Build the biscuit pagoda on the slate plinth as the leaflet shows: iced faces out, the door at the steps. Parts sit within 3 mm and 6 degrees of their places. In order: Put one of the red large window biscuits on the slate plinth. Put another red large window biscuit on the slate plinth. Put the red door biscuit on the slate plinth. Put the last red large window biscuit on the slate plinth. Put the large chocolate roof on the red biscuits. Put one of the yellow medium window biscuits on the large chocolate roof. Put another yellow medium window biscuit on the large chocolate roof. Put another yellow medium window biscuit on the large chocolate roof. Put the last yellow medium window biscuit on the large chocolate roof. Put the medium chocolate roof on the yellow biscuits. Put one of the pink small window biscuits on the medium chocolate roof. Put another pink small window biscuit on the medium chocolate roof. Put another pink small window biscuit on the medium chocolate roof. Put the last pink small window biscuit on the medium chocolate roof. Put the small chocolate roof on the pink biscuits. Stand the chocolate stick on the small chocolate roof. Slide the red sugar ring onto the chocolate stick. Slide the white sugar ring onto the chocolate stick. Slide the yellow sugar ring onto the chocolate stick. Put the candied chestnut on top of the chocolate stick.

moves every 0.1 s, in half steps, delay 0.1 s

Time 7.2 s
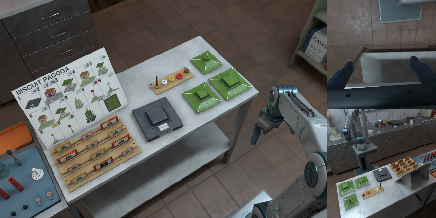C554 R590744398500600500420500440110e588649317

hold
B504500499
B513500498
B527500495
B540500493
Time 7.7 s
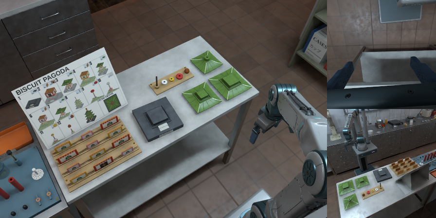C554 R588743402500600500420500440110e586649321

B551500490
B559499489
B565499488
B567499488
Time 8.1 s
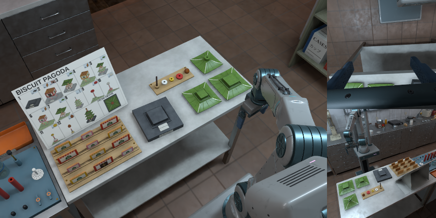C554 R579744418500600500418500442110e576649335

B566499490
B562499489
B555500491
B545500493
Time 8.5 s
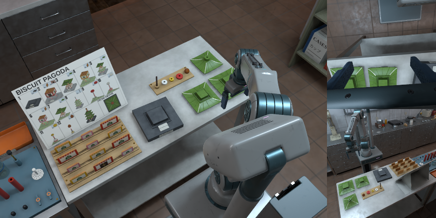C554 R567744440500600500417500445110e561649357

B533500495
B520500496
hold
hold
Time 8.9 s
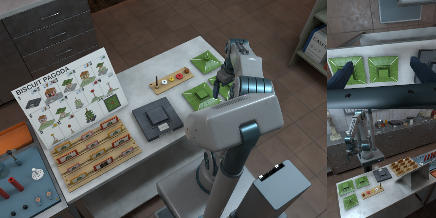C554 R561744451500600500416500446110e554649370

hold
hold
hold
hold
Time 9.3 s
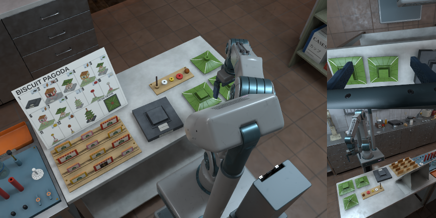C554 R561744450500600500416500446110e553649370

R480504493500502500471
R455508487500506500500
R424514476500516500500
R399518470500524500500
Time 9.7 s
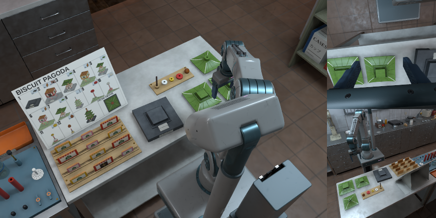C554 R555745448500600500414500448081e553649368

R381522462500530500500
R372524460500534500500
R372524460500538502500
R370524461500538502472
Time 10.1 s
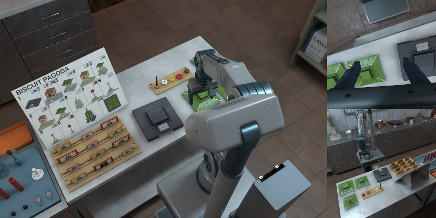C554 R528750440501600500404501472081e552649366

R370524461500538502500
R368526459499536502500
R368526461499536502500
R368524461500538502500
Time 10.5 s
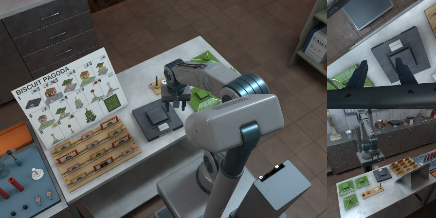C554 R501755431501600500400501498053e548649373

R368524461500538502500
R368524461500538502500
R368526461500536502500
R368526459500536502471
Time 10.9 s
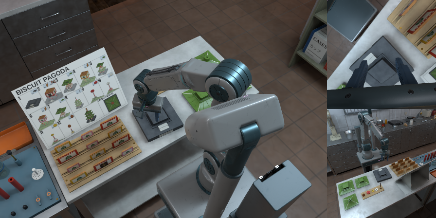C554 R475760423501600501403501524053e537651386

R368524459499538502500
R368524461499538502500
R367524464500538502500
R366526462500536502500
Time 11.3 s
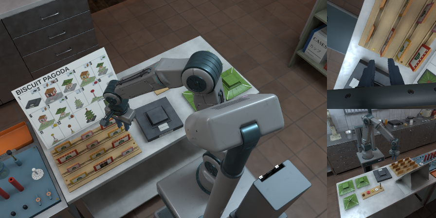C554 R452764415501600500411501546024e525655395

R368526459500536502500
R368526461500538502500
R368524461500538502500
R369526463502536501500
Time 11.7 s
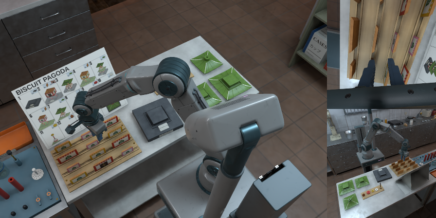C554 R422770406501600499428501570024e499668399

R376526466502532501500
R386526467500528502500e414574487
R416526476500518502500e436562491
R447526487500510502500
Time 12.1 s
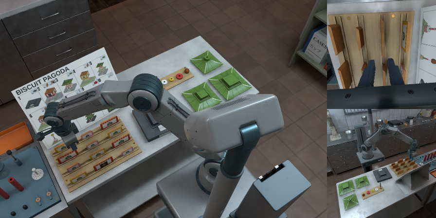C554 R401775399501600500443501582024e484679396

R476516496
R492506500
hold
hold
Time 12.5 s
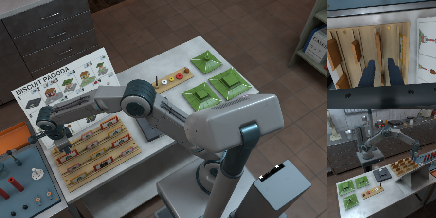C554 R397778398500600500445500583024e478686396

hold
hold
R501520496
R502542491
R502552493
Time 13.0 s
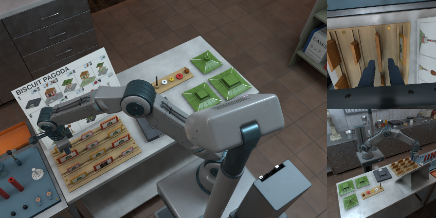C554 R397780397500600500445500583024e478686396

R501542498
R502524500
R500510500
hold
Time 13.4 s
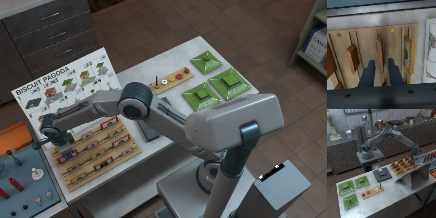C554 R397788397500600500445500583024e476689396

R500500502498500500484
hold
R502500500
hold
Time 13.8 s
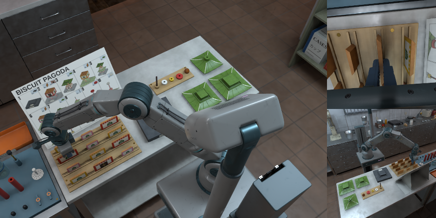C554 R397788397500600499445500583007e476689396

hold
hold
R500476500500496500500
R502450501500488500500
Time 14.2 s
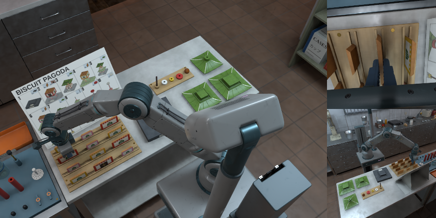C554 R397788397500600499444501583007e476689396

R513420509500464500500
R527406518500436500500
R548408535500416500500
R569424551501408498500e573446543
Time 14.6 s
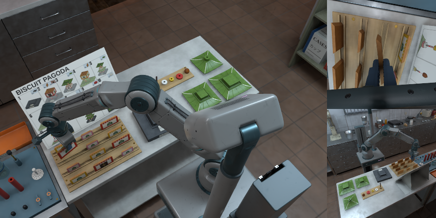C554 R400771399499600499421500561007e482682397

R586452563501406498500e581450550
R593476567500406498500
R600498568500406498500
R600508569500404498500
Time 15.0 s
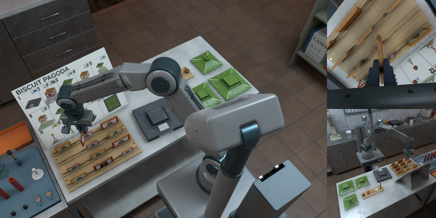C554 R418762412500600500400500500007e498672406

R598514570500404498500
R598514570500404498500
R598516570500404498500e576486539
R598514570500404498500e578490538
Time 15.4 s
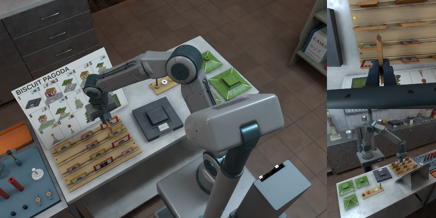C554 R438765426500600500422500437007e514666413

R598516570500404498500e577494536
R598516568500404500500e576496532
R598516568500406500500e578500532
R598514570500406498500e579504534
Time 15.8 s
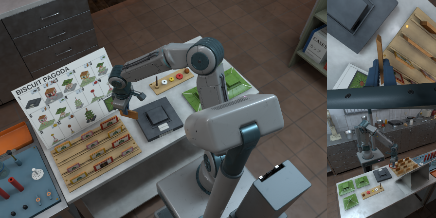C554 R458768440499600500479500402007e530664421

R595516567500410498500
R588520562500418498500
R570522548500442500500
R545522532500466500500
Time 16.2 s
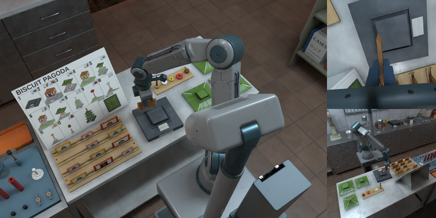C554 R478773455499600500541500409007e548666428

R522514515
R507506504500496498500
hold
hold
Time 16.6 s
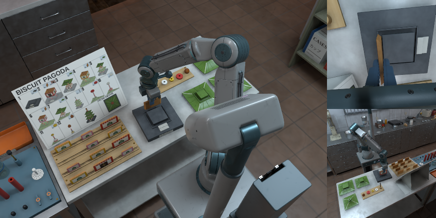C554 R481774457499600500547500412007e550667429

R500510500
R500520500
R500526500
R500524500
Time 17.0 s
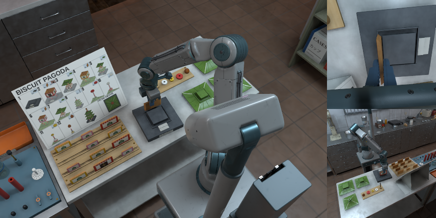C554 R481777457500600500547500412007e549668430

R501518498
R501512498
R501510498
R500510500
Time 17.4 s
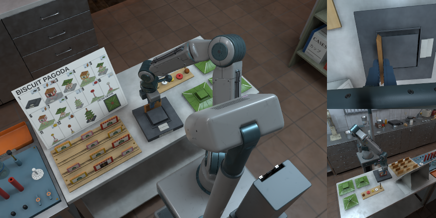C554 R481781456500600500547500412007e548669432

R500510500
R500508500
R500506500
hold
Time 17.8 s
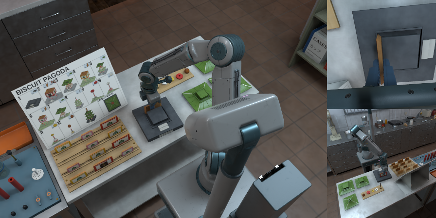C554 R481783456500600500547500412007e548670433

hold
hold
R500500500500500500517
hold
hold
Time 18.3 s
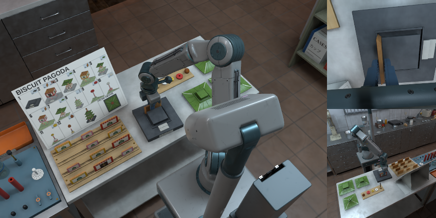C554 R481783456500600500547500412024e548670433

hold
R500486500
R500462500e516488483
R491444496e513482478
R470444489500498500500e498486482
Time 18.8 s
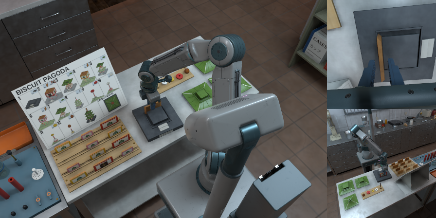C554 R481778456499600500547500412024e550668431

R436460477500496500500
R399480462500494500500
R376498451500492500500
R364510446500492500500
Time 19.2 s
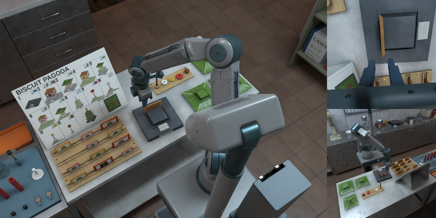C554 R470771452499600500549500413024e543668430

R367516447500492500500e396546522
R372520450500494500500e397550518
R393522459500494502500e412546510
R424524470
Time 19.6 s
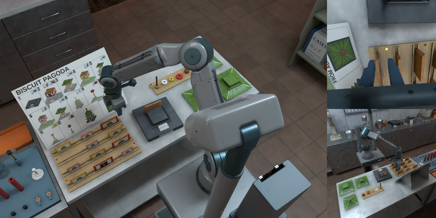C554 R439774440500600499554499416024e517679435

R459520484
R484510494
hold
hold
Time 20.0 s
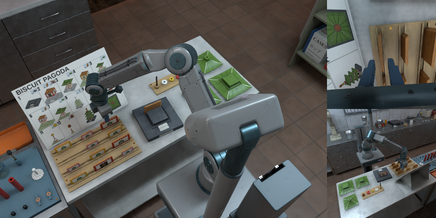C554 R431778437500600500555500416024e512682435

hold
hold
R500522500
R500544500
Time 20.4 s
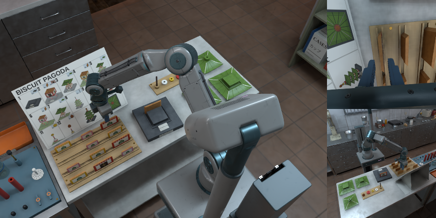C554 R432778437499600500555500416024e512683435

R500552502
R500538502
R500522500
R500510500
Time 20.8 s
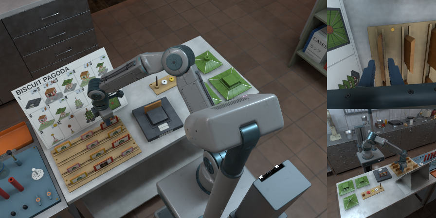C554 R432787437499600500555500416024e510686437

hold
hold
R500500500500500500484
hold
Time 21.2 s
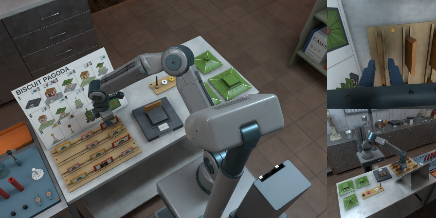C554 R432788437499600500555500416024e510686437

hold
hold
hold
hold
R502478500500504500500
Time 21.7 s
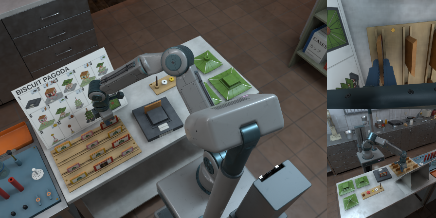C554 R432788437499600500555500416007e510686437

R506456500500514500500
R524438504500540500500
R546434509500568500500e545444468
R567440512500584500500
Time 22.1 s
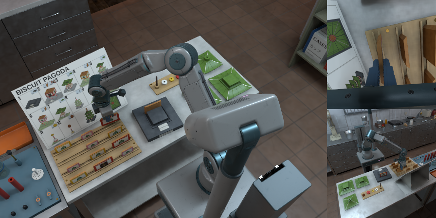C554 R436777438499600500531500405007e515678432

R580450513500588500500
R586462515500588500500
R589468517500588500500
R591474516498588499500
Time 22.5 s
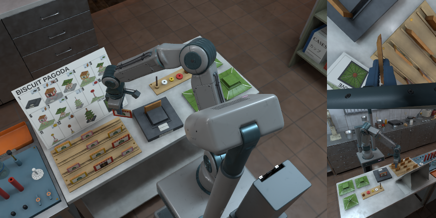C554 R451769441499600500477500403007e525668424

R591478516498588499500
R589482517500586500500
R586486515500582500500e541470448
R569496511500560500500
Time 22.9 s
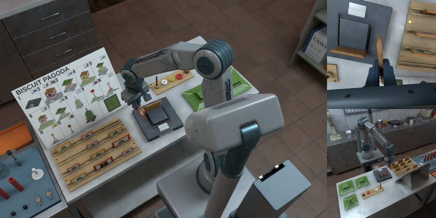C554 R469765444499600500425500434007e534658412

R548504509500534498500
R522506505500514498500
hold
hold
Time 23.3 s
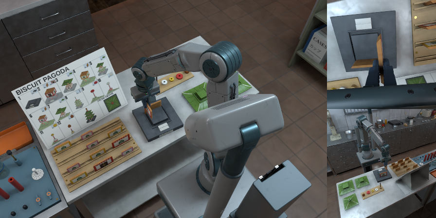C554 R478765446500600500411500454007e539656407

R500500500
R500504500
R500520500
R500540500
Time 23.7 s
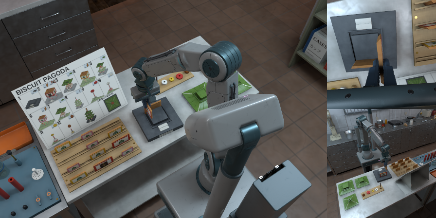C554 R477767446500600500412500453007e538656408

R500556500
R500562500
R500550500500500502500
R502532500
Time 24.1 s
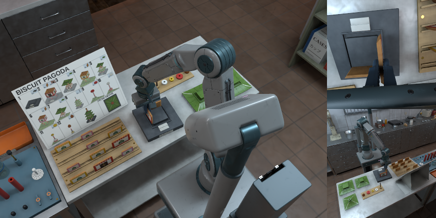C554 R478777445500600500412500453007e536659413

R502518501
R502512501
R500510502
R502508500
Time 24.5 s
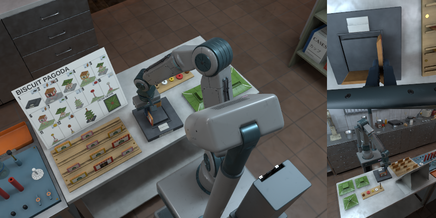C554 R478781446499600500412499453007e534661416

R502510500
R500508500
R500506500
R500504500
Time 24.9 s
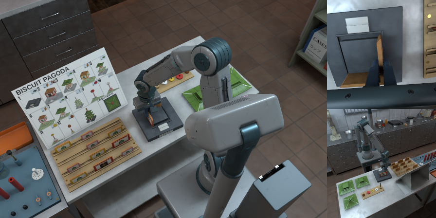C554 R478783446499600500412499453007e533661417

R500502500
hold
hold
R500500500500500500517
hold
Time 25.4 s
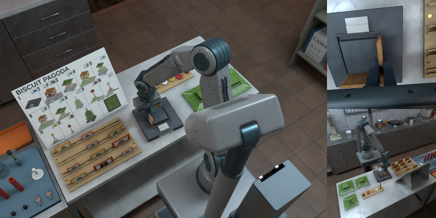C554 R478783446499600500412499453007e533661417

hold
hold
R500488500
R500466500
